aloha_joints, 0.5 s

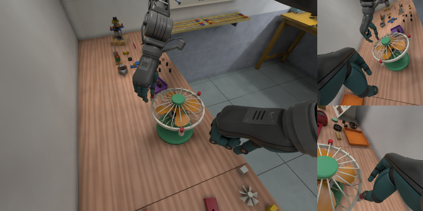R joints 63 44 -92 110 42 -46 39, 480 -63 179, 0 0 -100, 74 67 0, 15, tips 15 25 124, 15 67 125, 7 43 74, -10 40 66. L joints 15 74 -32 132 74 -53 -12, 387 212 269, 0 1 -100, -53 85 1, 18, tips 15 -23 125, 15 -70 125, 6 -43 74, -10 -40 66. Torso joints 485. Base. Camera 568 296 560, -21 -61 -76, -94 34 -1
[0.266, 1.287, -0.561, 2.308, 1.299, -0.924, -0.202, 0.19, 0.015, -0.023, 0.125, 0.015, -0.070, 0.125, 0.006, -0.043, 0.074, -0.010, -0.040, 0.066, 1.100, 0.774, -1.610, 1.927, 0.728, -0.800, 0.673, 0.16, 0.015, 0.025, 0.124, 0.015, 0.067, 0.125, 0.007, 0.043, 0.074, -0.010, 0.040, 0.066, 0.485, 0.000, 0.000, 0.000]

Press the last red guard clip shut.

[0.264, 1.295, -0.558, 2.312, 1.305, -0.921, -0.201, 0.19, 0.015, -0.023, 0.125, 0.015, -0.070, 0.125, 0.006, -0.043, 0.073, -0.010, -0.040, 0.065, 1.077, 0.770, -1.616, 1.919, 0.695, -0.790, 0.688, 0.11, 0.017, 0.030, 0.124, 0.015, 0.066, 0.126, 0.006, 0.043, 0.074, -0.010, 0.040, 0.066, 0.484, 0.000, 0.000, 0.000]
